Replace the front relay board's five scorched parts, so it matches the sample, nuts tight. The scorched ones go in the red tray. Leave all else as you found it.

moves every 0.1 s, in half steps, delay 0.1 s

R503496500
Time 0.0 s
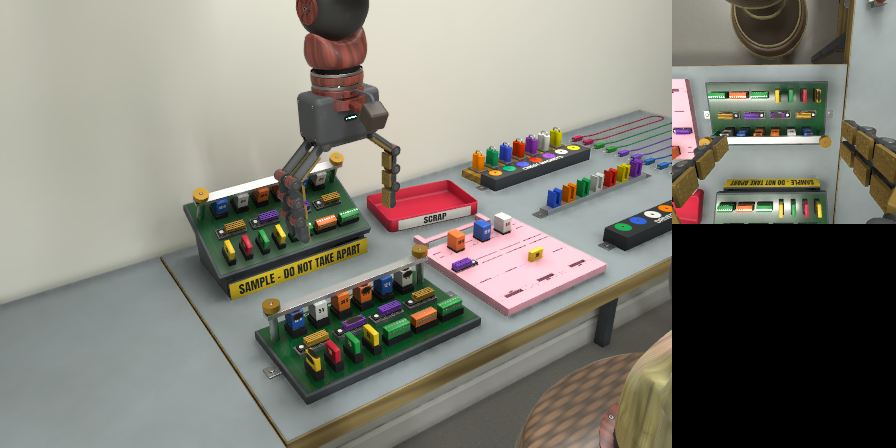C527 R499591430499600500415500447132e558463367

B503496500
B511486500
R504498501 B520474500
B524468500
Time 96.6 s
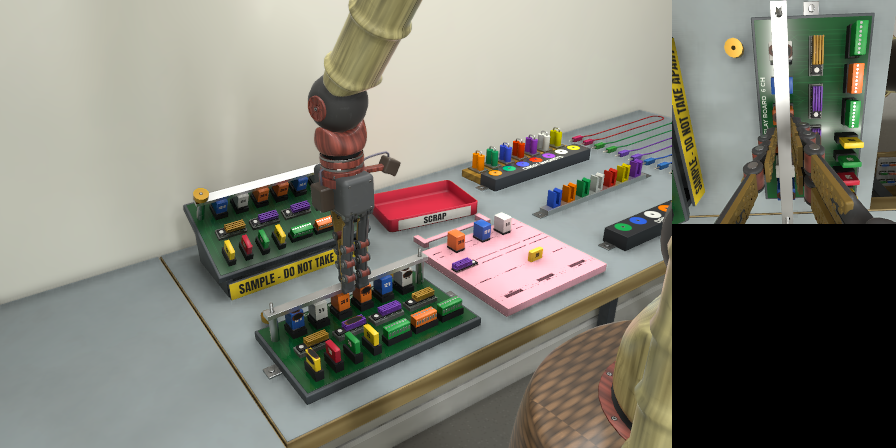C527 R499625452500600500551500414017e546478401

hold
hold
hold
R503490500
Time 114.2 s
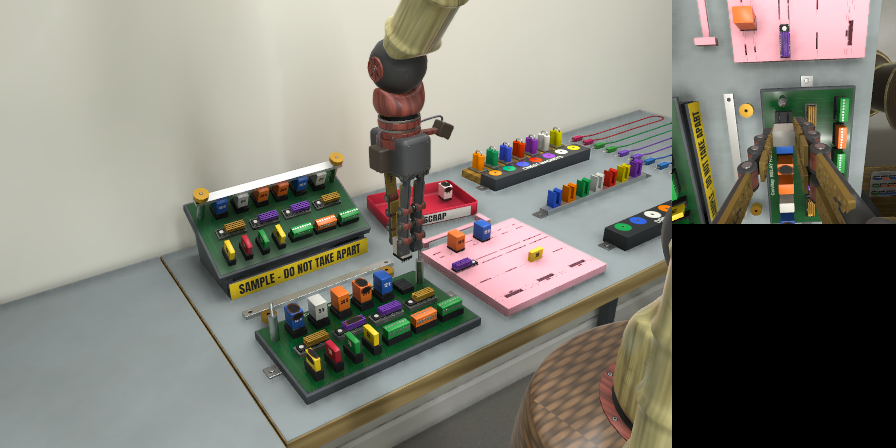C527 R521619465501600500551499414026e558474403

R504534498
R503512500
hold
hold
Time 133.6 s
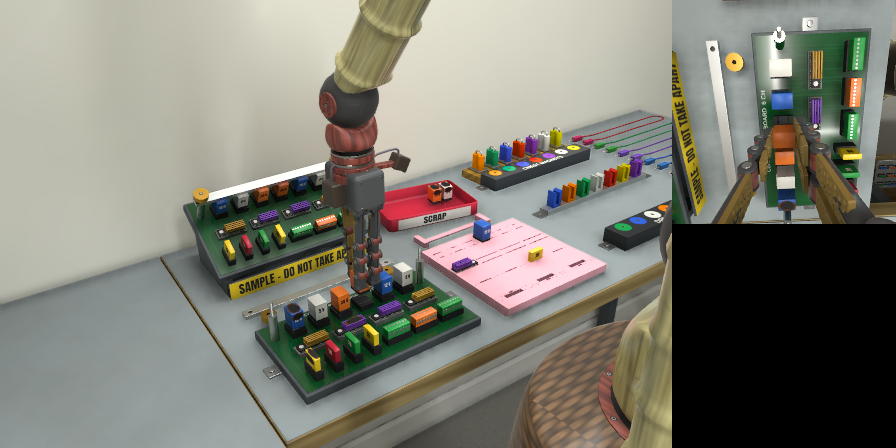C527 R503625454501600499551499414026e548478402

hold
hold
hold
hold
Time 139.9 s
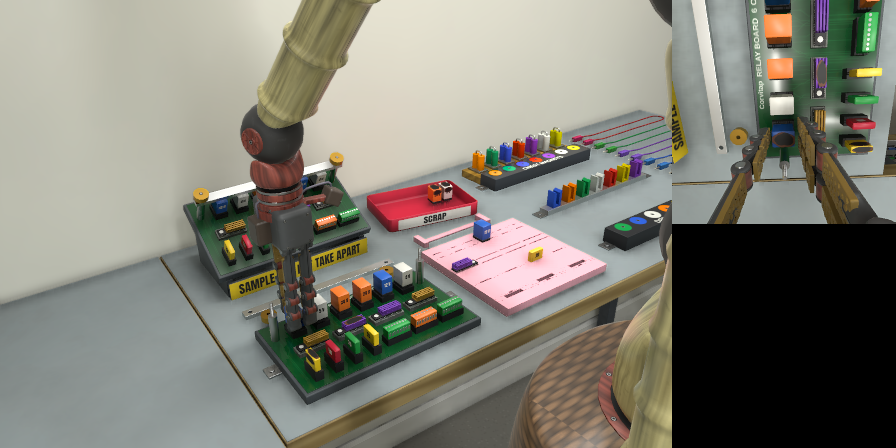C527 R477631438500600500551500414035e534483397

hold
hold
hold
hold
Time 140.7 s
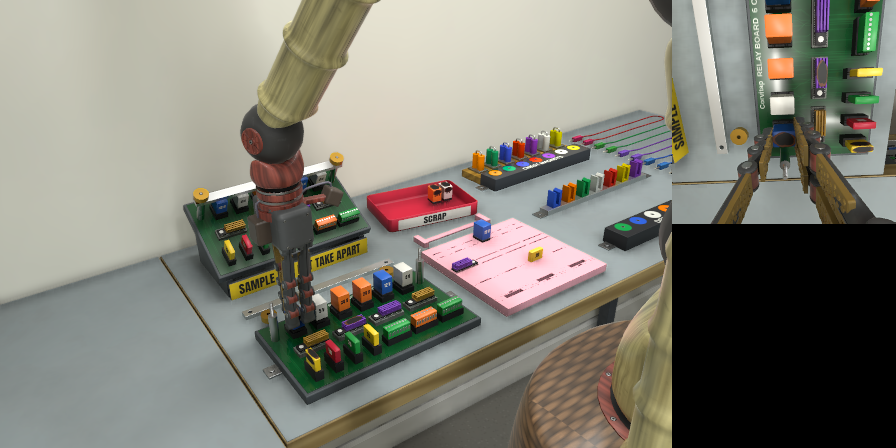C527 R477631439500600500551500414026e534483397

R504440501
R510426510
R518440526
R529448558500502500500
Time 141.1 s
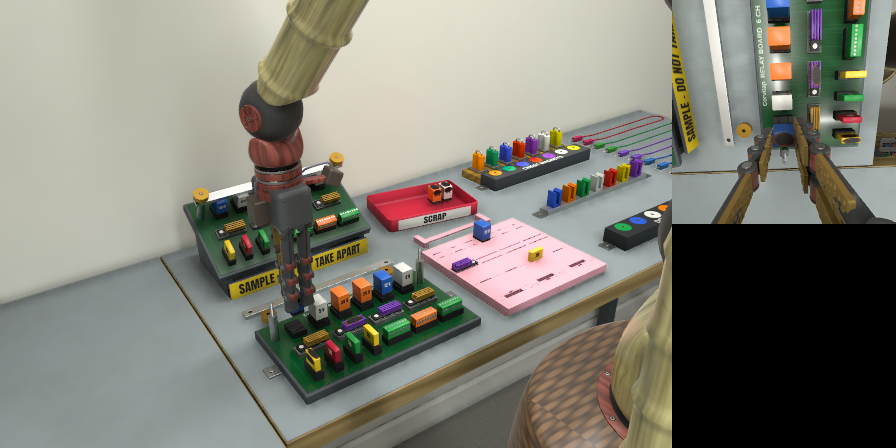C527 R478622439500600500551500414026e538478394

R543458584
R555468599500504500500
R557472603500506500500
R558478601501506498500
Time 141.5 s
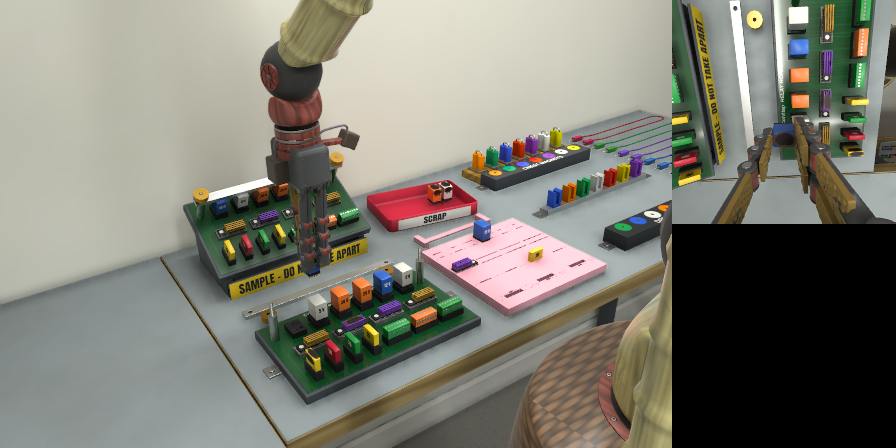C527 R485613454500600500550500413026e544476399

R558482601501506498500
R557488603501506498500
R557490605503508500500
R558492604503508500500
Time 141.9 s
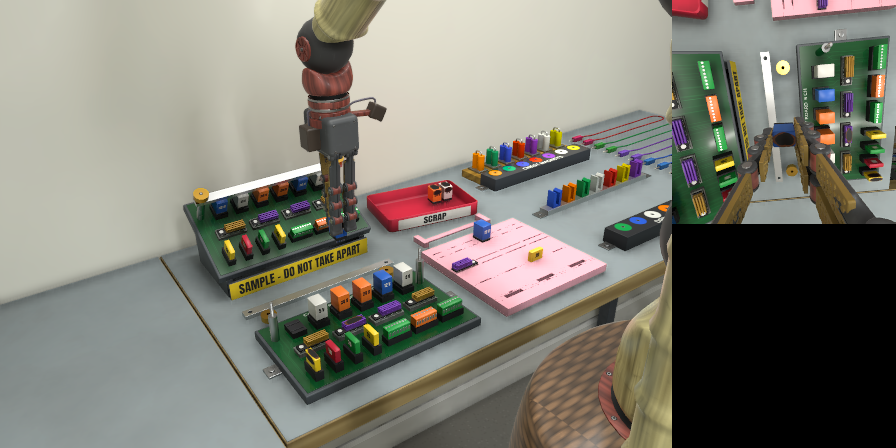C527 R496610474500600499546499411026e548478408

R558492604503506500500
R558494601501506498500
R557498603501506498500
R558500604502508501500
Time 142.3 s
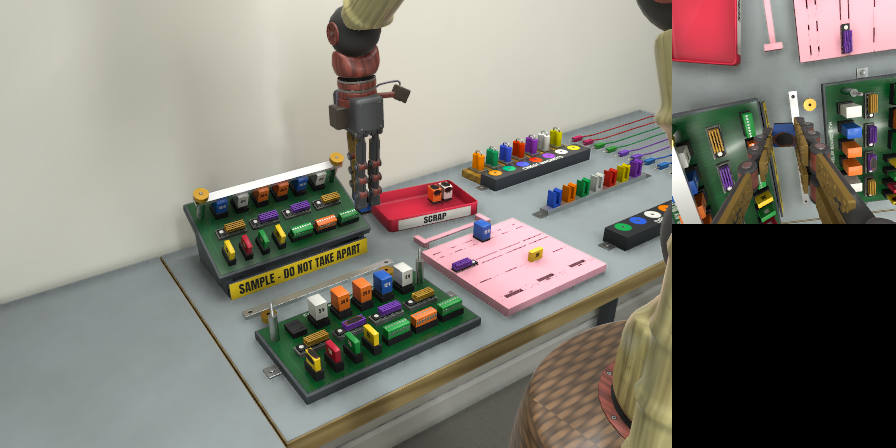C527 R507609496500600499542499409026e551483419

R558502604502506501500
R558502604503506500500
R557504603503506500500
R555508601503508500500
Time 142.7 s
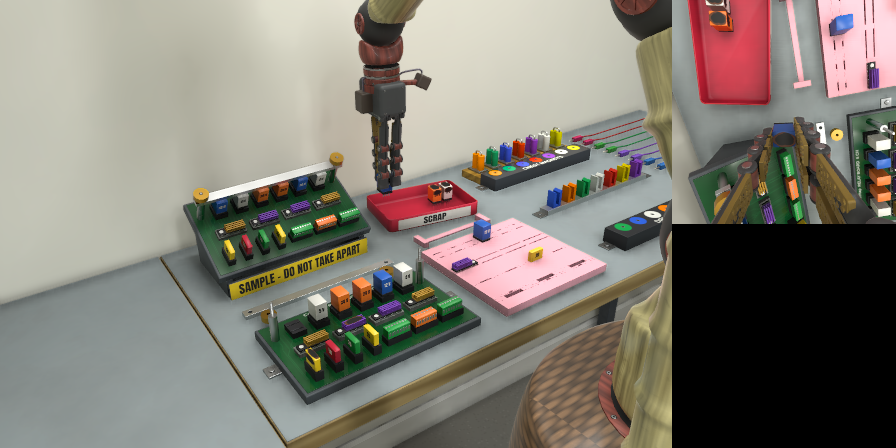C527 R519610517500600499537499407026e555491432

R555510601
R555516601503506500500
R553522597
R546532581
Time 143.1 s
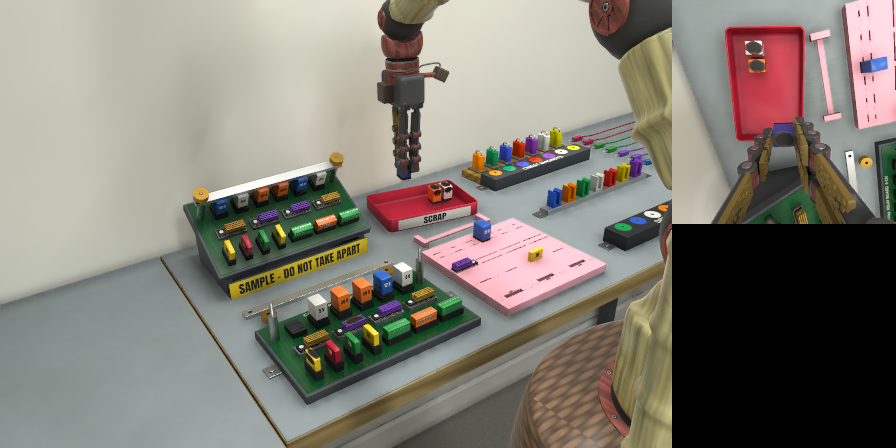C527 R530612538500600499533499406026e559502445

R535536563503502500500
R520536533
R505532509
R498518496
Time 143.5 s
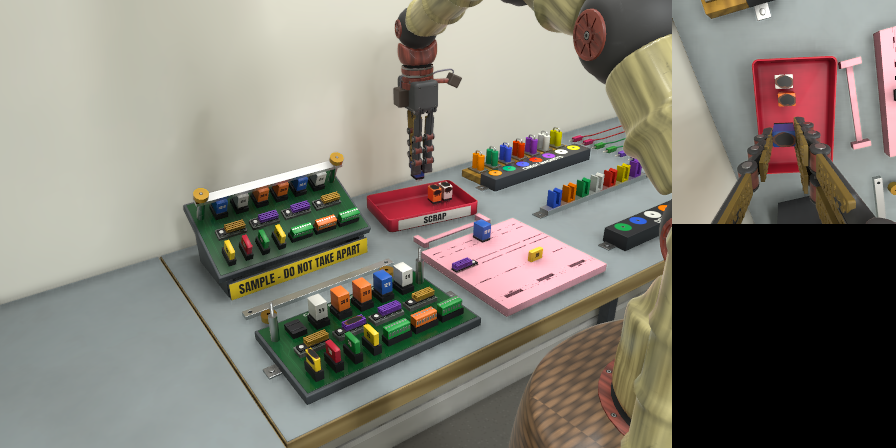C527 R538620552500600499532499405026e562516455

hold
hold
hold
hold
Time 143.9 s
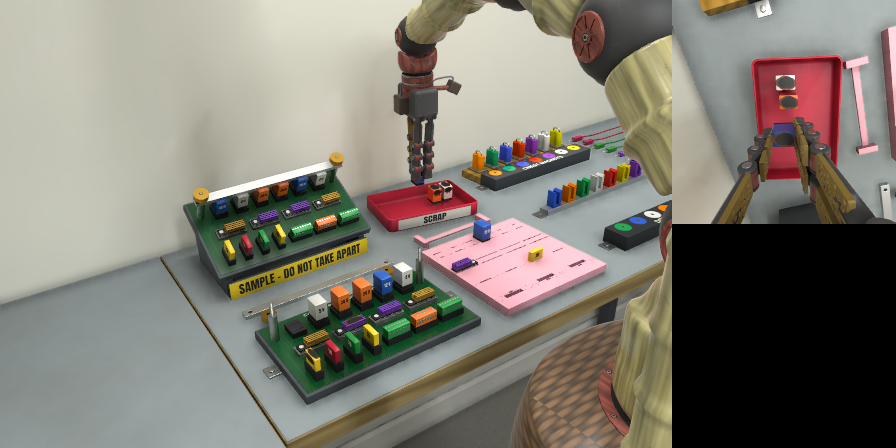C527 R537623552500600500532500405026e561516455

hold
hold
R496494495
R496494492
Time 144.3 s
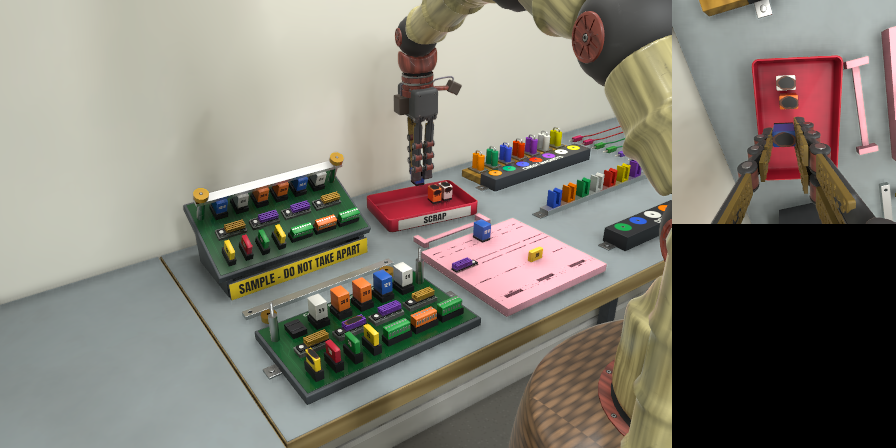C527 R537623552500600500532500405026e561517455

hold
hold
hold
R498518499
R497538498
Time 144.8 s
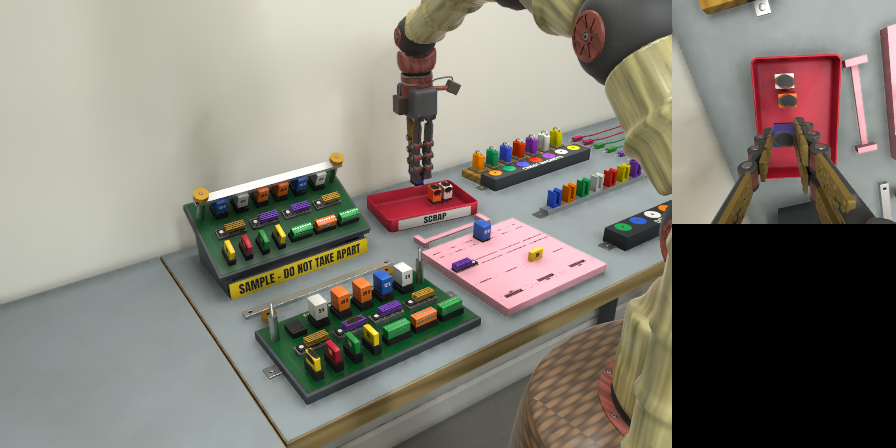C527 R537623552500600500532500405026e561516455

R498554496
R498548496500500500500
R501532496
R501518496
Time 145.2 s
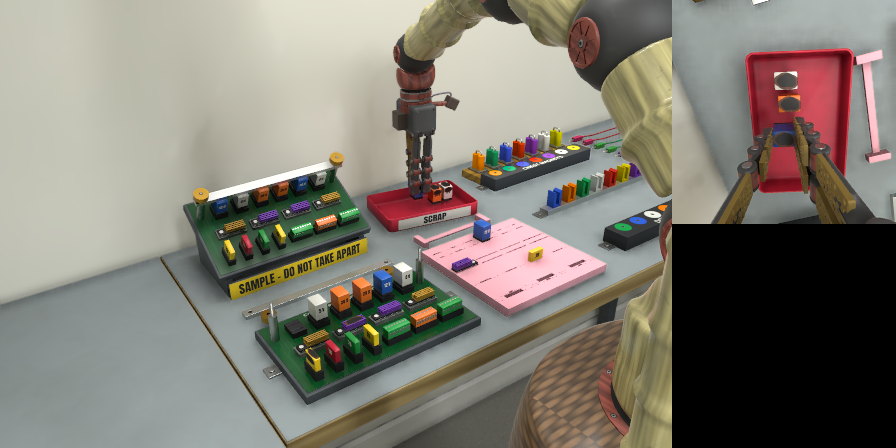C527 R537632552500600500532500405026e561521457

hold
hold
R498500496500500500510
hold
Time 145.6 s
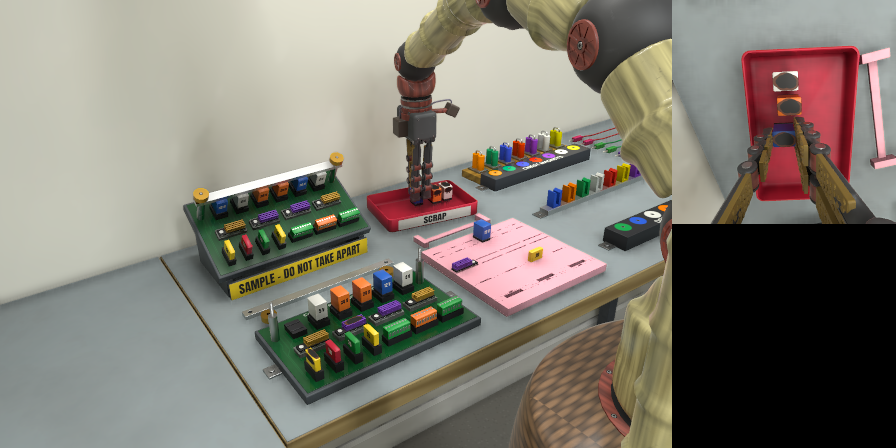C527 R537635552500600500532500405026e560523458

hold
R500498497
hold
R501492496
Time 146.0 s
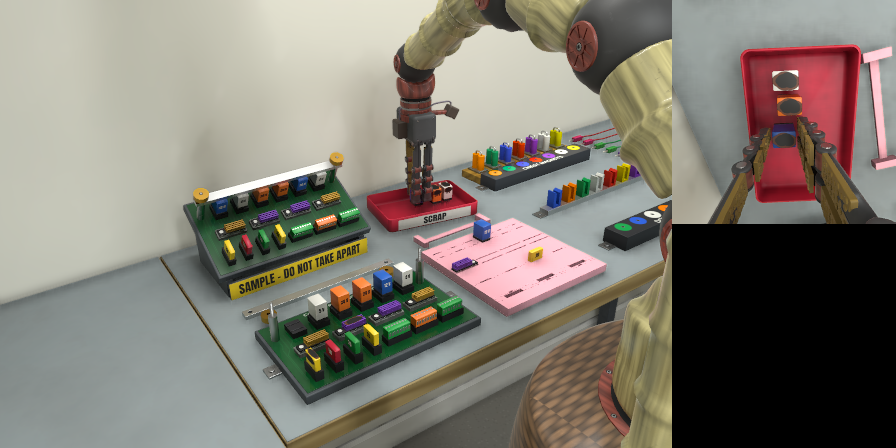C527 R537635552500600500532500405035e560523458

R501492496
R500472497
R502450494
R510432477500498500500
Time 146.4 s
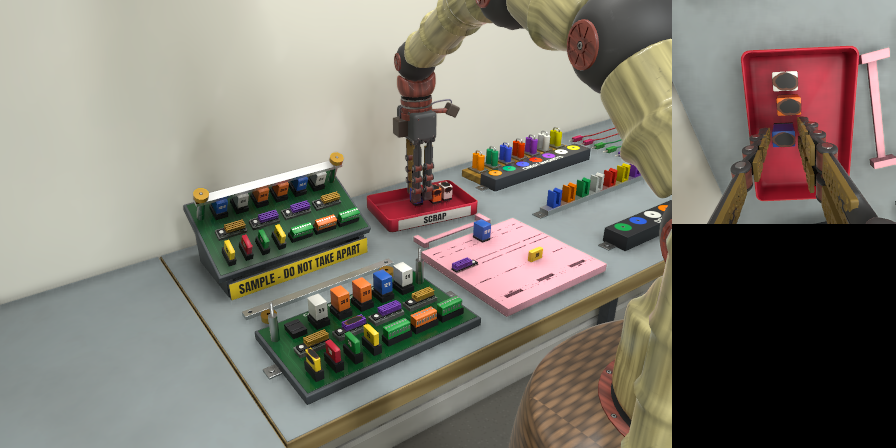C527 R537634552500600500532500405036e561522457

R523434454500496500500
R538442428500492500500
R550458407500488500500
R557474395498484499500
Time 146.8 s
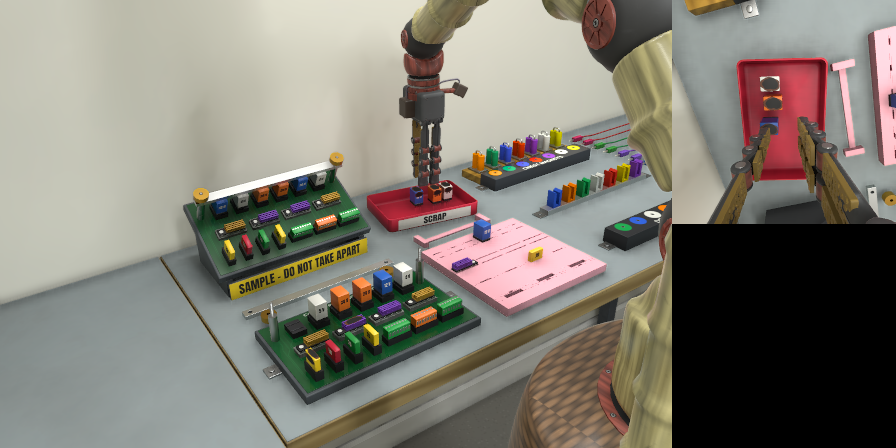C527 R541622544500600500534500406036e564508450

R556484392498484499500
R556496392497484500500
R555504393497486500500
R555514401498488499500
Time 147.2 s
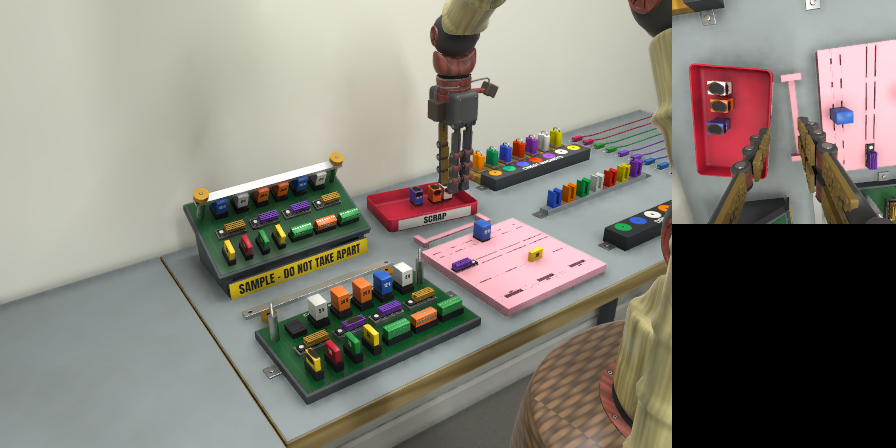C527 R552619523500600501544501410036e570492436

R546520412498490499500
R534526437
R518524464498496499500
R505516487498498499500
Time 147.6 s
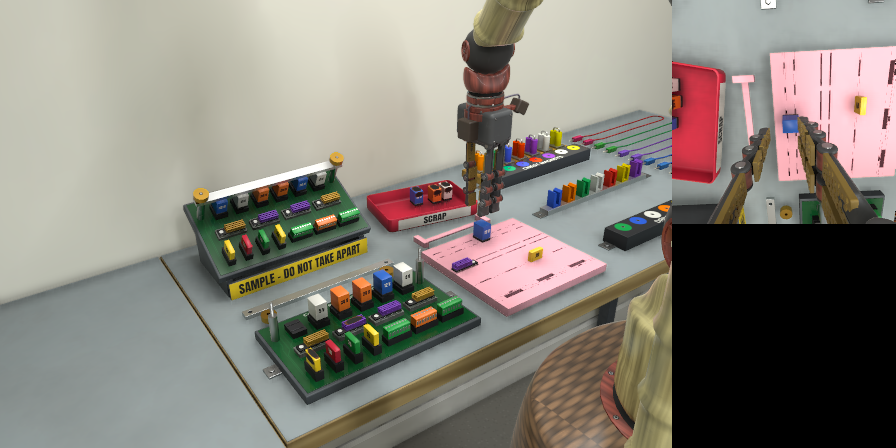C527 R562623506500600501550501413036e574485427

R501506493
hold
hold
hold
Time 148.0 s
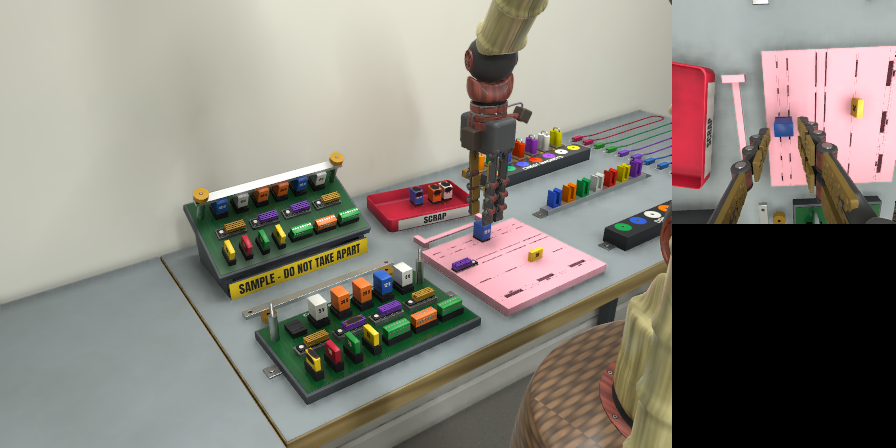C527 R563626505500600500551500414036e575486428

hold
R500496500
hold
hold
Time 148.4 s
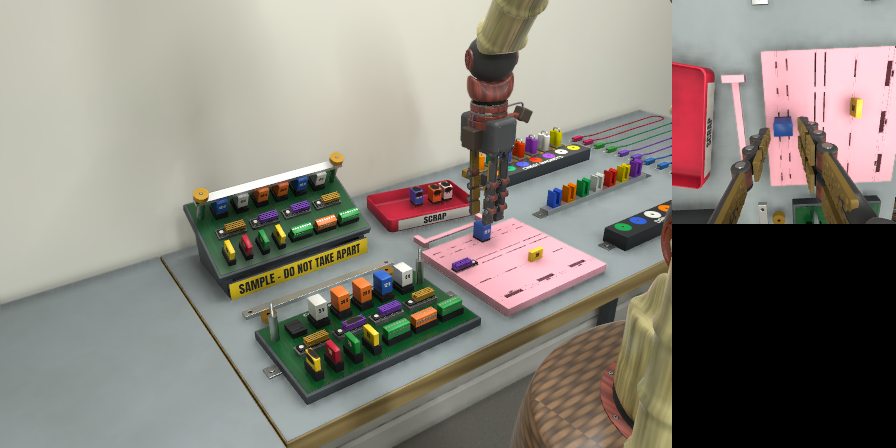C527 R563625505500600500551500414036e575486428

hold
R500508497
R500518497
R500528497
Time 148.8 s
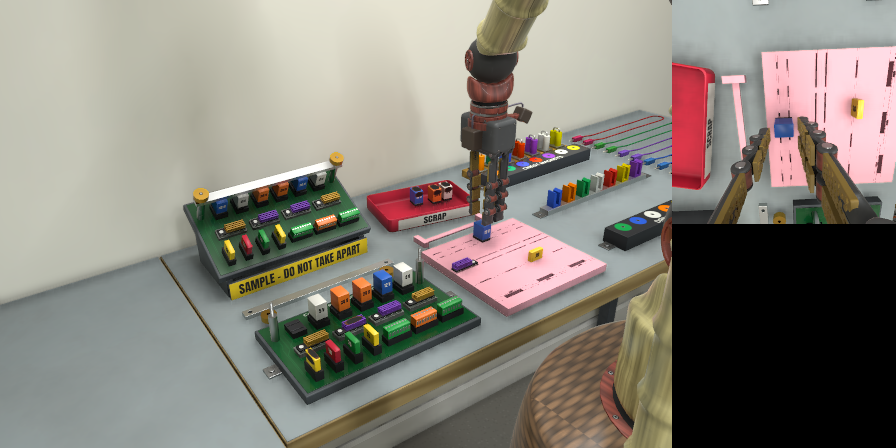C527 R563627505500600500551500414036e575486428

R500526500
R500522497
R500516497
hold
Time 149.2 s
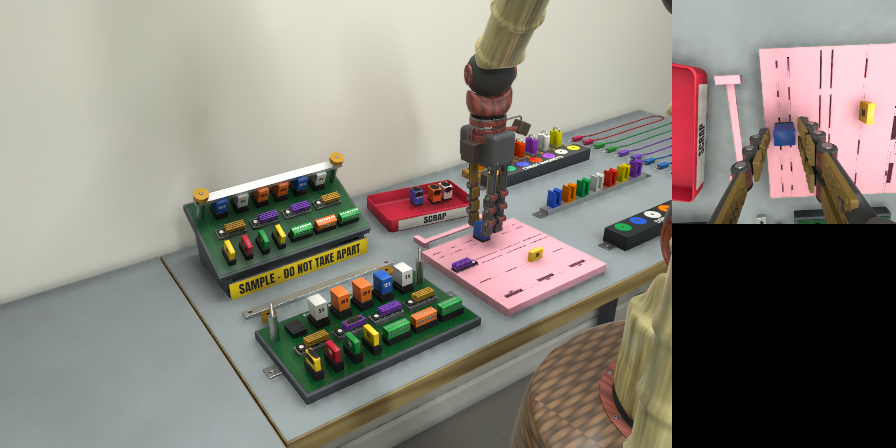C527 R563632505500600500551500414036e574489431

hold
hold
hold
R500498497500500500480
hold
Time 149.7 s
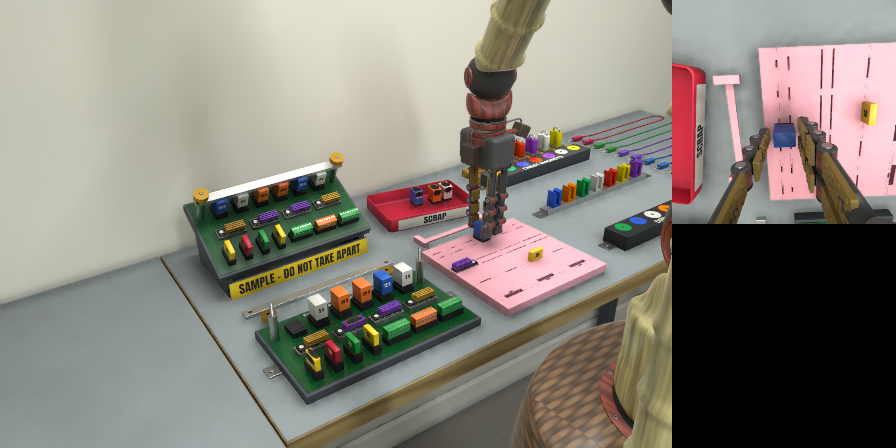C527 R563633505500600500551500414036e574490431

hold
hold
hold
hold
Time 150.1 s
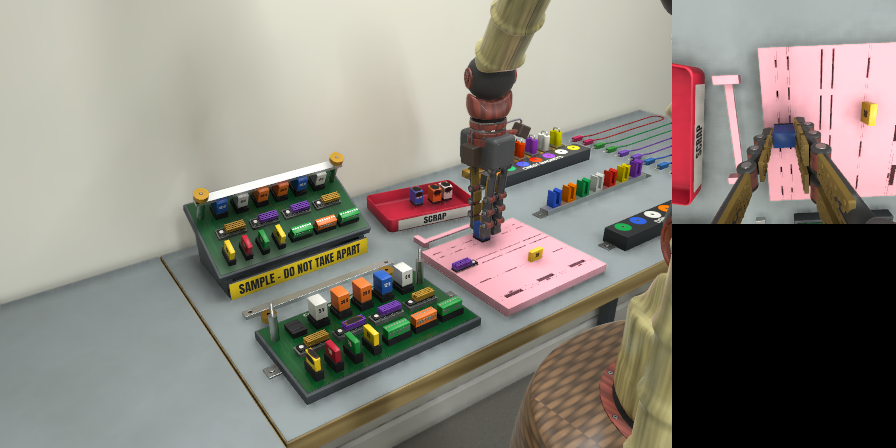C527 R563633505500600500551500414027e574490431

hold
hold
hold
hold
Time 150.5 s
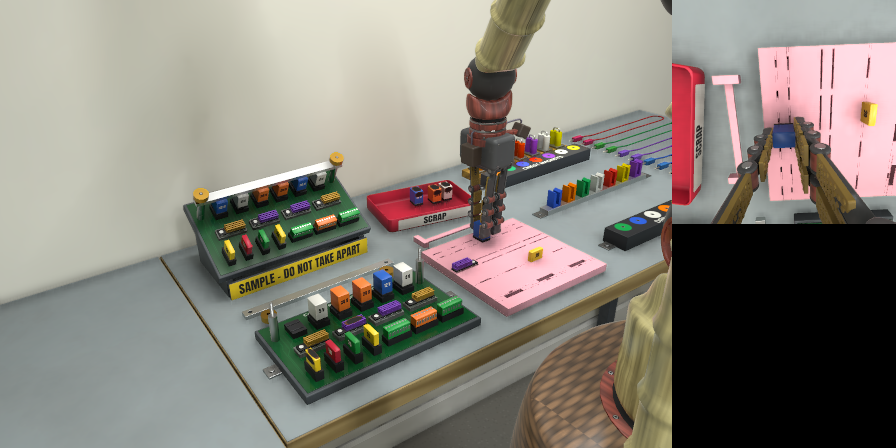C527 R563633505500600500551499414026e574490431

R500494497
R500490497
R500484497
R500476497
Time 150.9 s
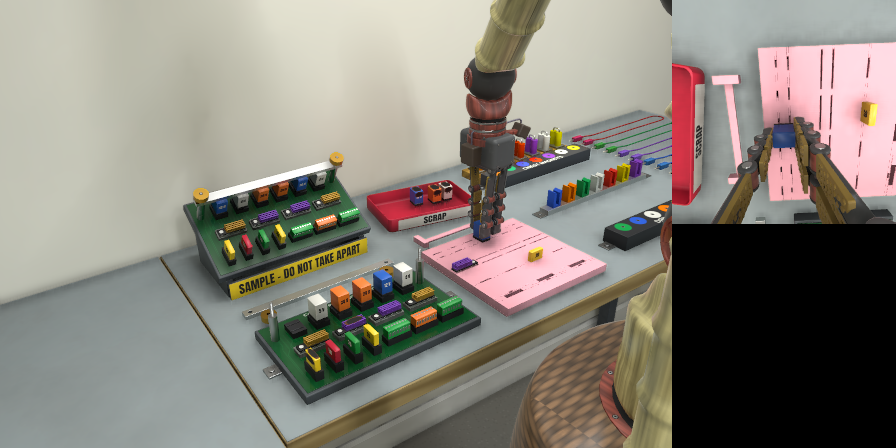C527 R563633505500600499551499414026e574490431

R500470497
R500464497
R500458497
hold
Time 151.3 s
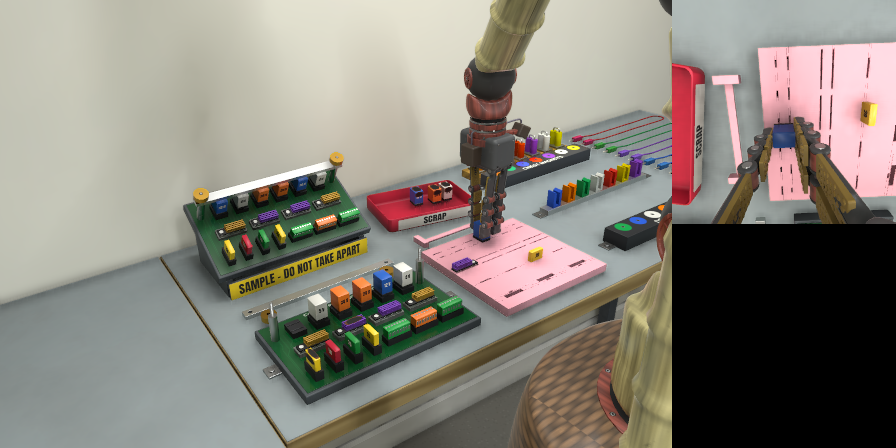C527 R563633505500600500551500414026e574489430

hold
R498452499
R500448500
hold
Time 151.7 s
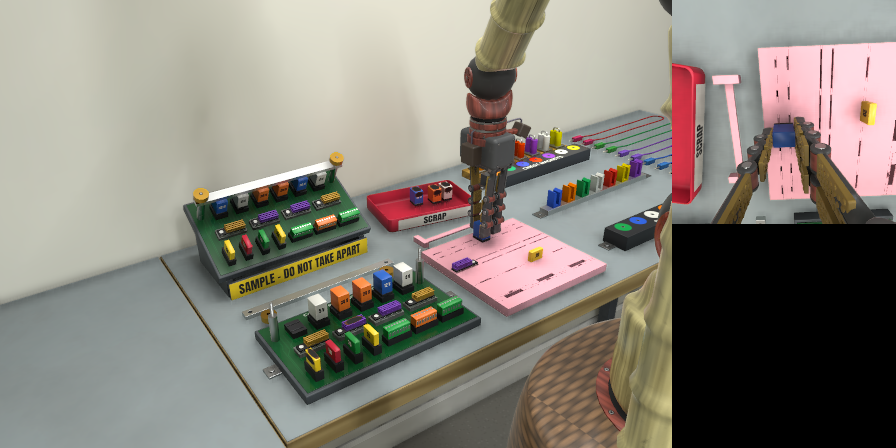C527 R563632505500600500550500414027e574488429

hold
hold
R499464502
hold
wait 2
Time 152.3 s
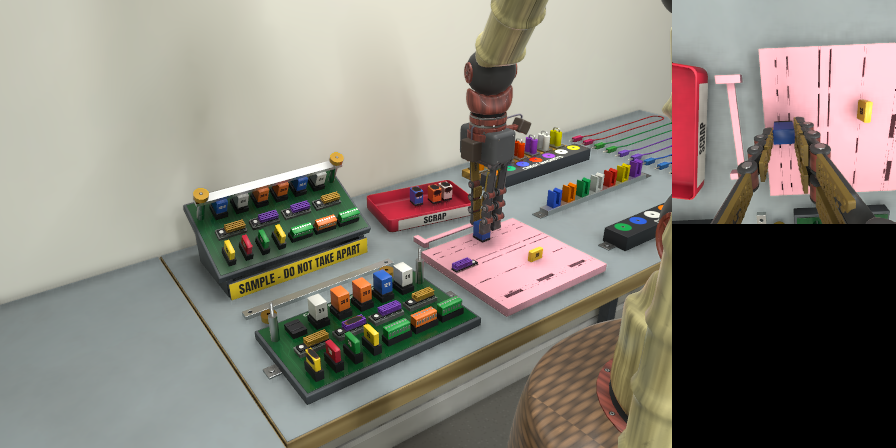C527 R563631505500600500551500414026e574487429

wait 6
R500458503
R500452503
R500450503
hold
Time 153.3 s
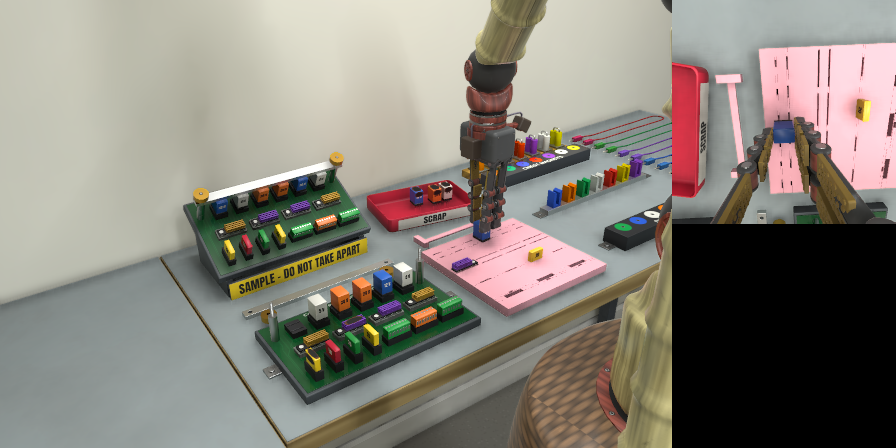C527 R563630505500600499550499414027e575487429

hold
hold
hold
hold
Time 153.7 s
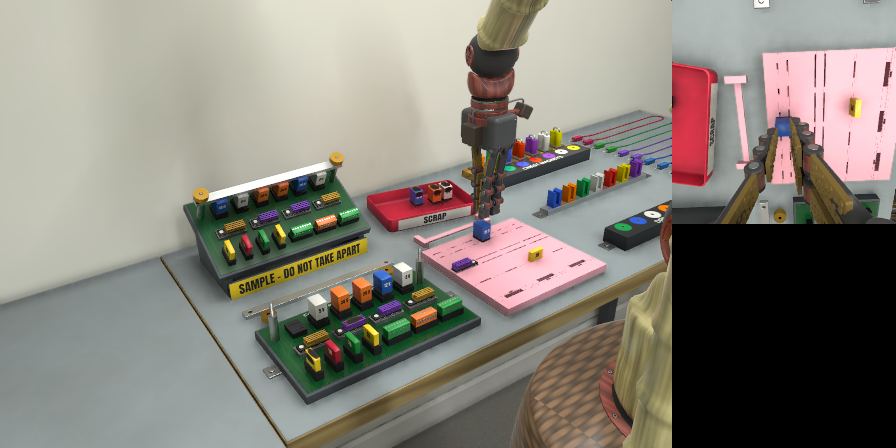C527 R563624505500600500551500414016e575485427

hold
hold
hold
hold
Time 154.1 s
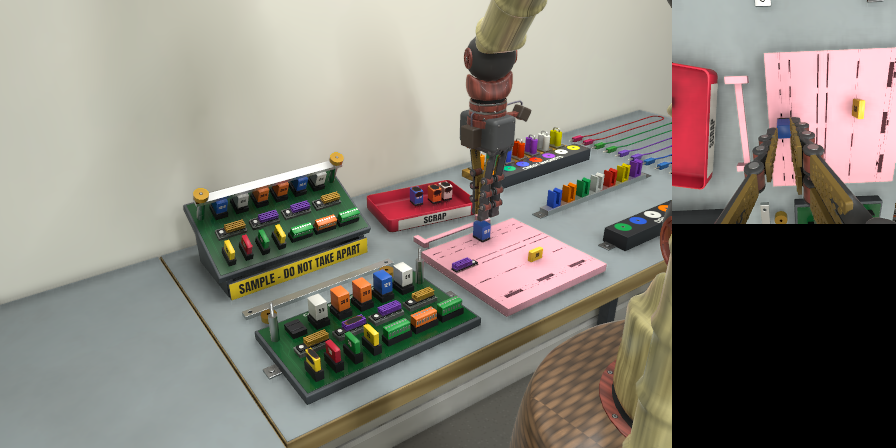C527 R563625506500600500551500414016e575486428

R500496497500500500520
hold
hold
hold
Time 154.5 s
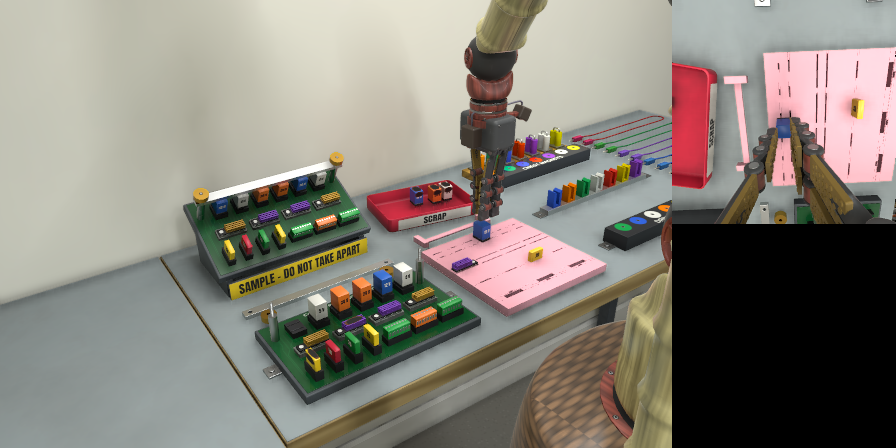C527 R563625506500600499551499414016e575486428

hold
hold
hold
hold
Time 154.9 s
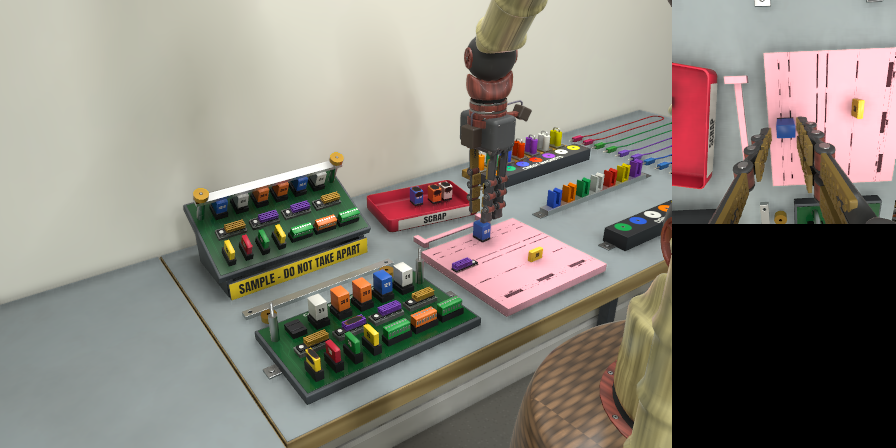C527 R563625506500600500551499414036e575486428

R498502496501500498500
R499514492505500496500
R499526489506500495500
R499534492
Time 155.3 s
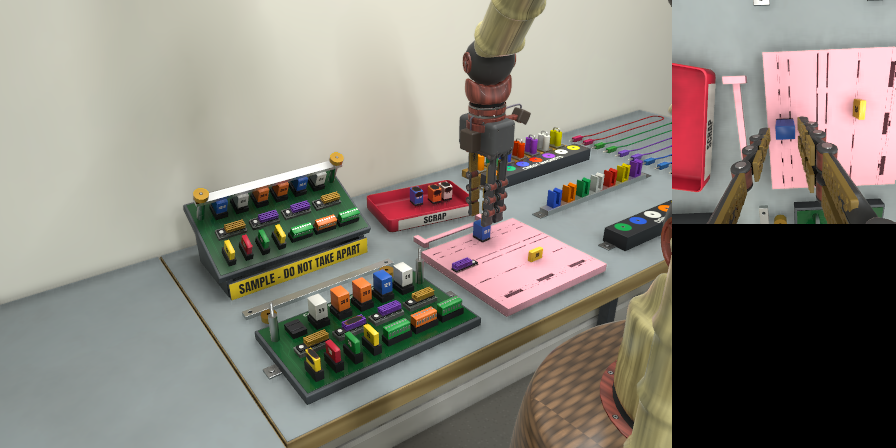C527 R563627505502600501551500414036e574486428

R498532496
R501526498
R500514500
hold
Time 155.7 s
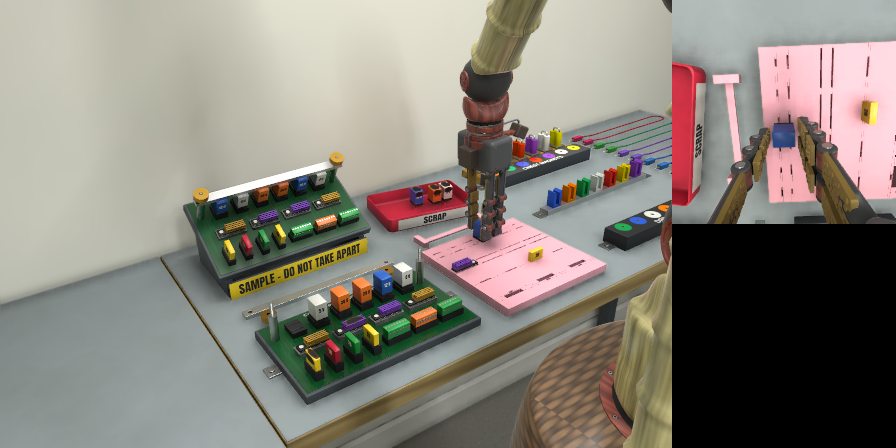C527 R562634505503600502551501414036e573489430

hold
hold
R500496497500500500480
hold
